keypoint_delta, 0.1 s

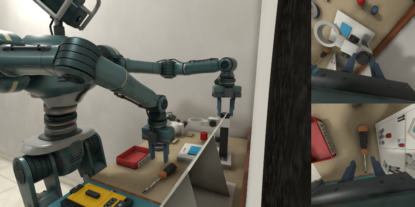R 8 324 645, 3 100 7, 88 1 -48, 45. L 302 197 799, 0 100 0, 100 0 -9, 40. Base. Camera 418, 0 18 98, 100 2 0

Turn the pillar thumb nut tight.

L500500500463500504537500497
